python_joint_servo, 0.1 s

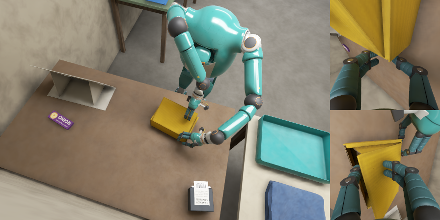R joints 136 11 -123 89 96 -44 104, 501 95 143, 46 0 -89, 89 -3 46, 52, tips 0 -66 150, 12 3 143, -12 3 143. L joints 66 42 -45 61 101 -63 -78, 620 122 68, 16 -67 -73, 11 75 -66, 26, tips 0 22 145, 12 -21 147, -12 -21 146. Torso joints 466. Base. Camera 1024 154 1146, -44 -18 -88, -46 89 5
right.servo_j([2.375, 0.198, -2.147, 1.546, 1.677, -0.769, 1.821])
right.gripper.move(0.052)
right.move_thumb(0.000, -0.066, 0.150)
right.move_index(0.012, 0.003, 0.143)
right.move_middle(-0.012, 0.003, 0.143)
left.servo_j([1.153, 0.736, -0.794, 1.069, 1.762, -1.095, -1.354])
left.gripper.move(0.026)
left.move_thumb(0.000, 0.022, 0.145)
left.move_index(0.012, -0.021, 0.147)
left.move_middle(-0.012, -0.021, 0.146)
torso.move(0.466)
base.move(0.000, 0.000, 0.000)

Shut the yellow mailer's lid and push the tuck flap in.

right.servo_j([2.280, 0.238, -2.076, 1.436, 1.817, -0.838, 1.592])
right.gripper.move(0.037)
right.move_thumb(0.000, -0.062, 0.151)
right.move_index(0.012, 0.001, 0.142)
right.move_middle(-0.012, 0.000, 0.141)
left.servo_j([1.150, 0.735, -0.795, 1.068, 1.760, -1.096, -1.359])
left.gripper.move(0.025)
left.move_thumb(0.000, 0.023, 0.146)
left.move_index(0.012, -0.017, 0.146)
left.move_middle(-0.012, -0.020, 0.146)
